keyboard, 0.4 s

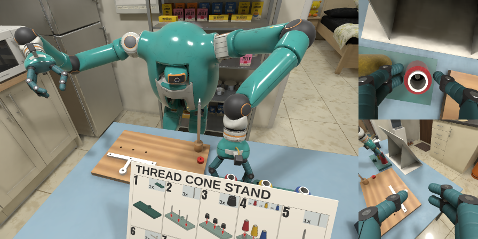R -425 282 563, 51 53 -67, -79 0 -61, 34, tips 0 -26 146, 12 25 147, -12 25 147. L 130 505 346, -5 94 -35, -99 0 13, 49, tips 0 34 146, 12 -32 147, -12 -33 147. Base. Camera 1409, -2 60 80, 100 4 0

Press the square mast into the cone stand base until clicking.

L> a1 r25 w1
